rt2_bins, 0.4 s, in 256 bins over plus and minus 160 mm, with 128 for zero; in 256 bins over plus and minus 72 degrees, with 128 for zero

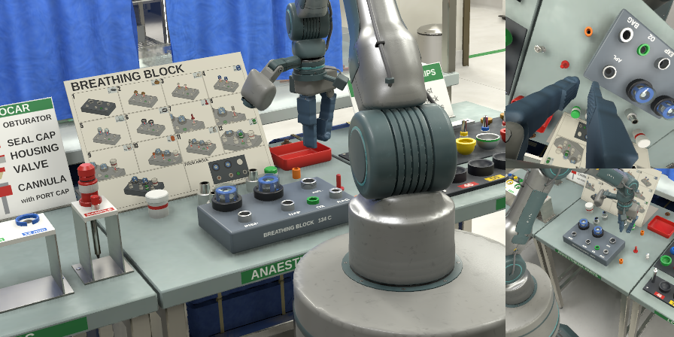R 576 -104 131, 0 1 -100, -35 94 1, 19. Base. Camera -941 559 673, 89 -31 -34, -35 -93 -6

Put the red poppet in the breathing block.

0 138 91 110 127 128 207 202 128 128 128
